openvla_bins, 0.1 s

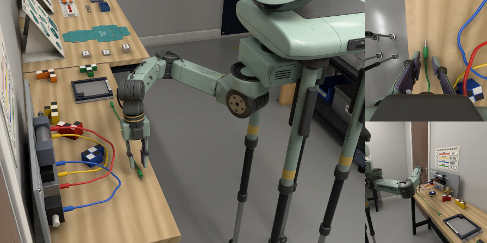R -145 130 1441, 4 91 41, -95 16 -28, 27. Base. Camera 973, 2 -82 -57

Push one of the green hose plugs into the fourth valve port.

128 133 130 128 128 128 57 128 128 128
